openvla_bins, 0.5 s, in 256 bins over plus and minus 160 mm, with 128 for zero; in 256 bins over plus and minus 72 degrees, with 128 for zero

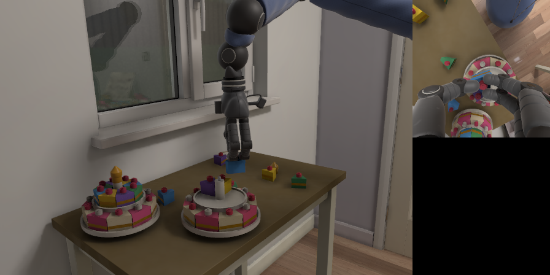R 78 53 891, 5 97 23, 14 22 -96, 5, tips 0 -15 158, 15 12 160, -15 13 160. Base. Camera 441, -4 -97 -25

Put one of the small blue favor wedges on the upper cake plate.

128 140 123 128 125 127 0 128 128 128 128 127 127 128 128 128 128 128 128
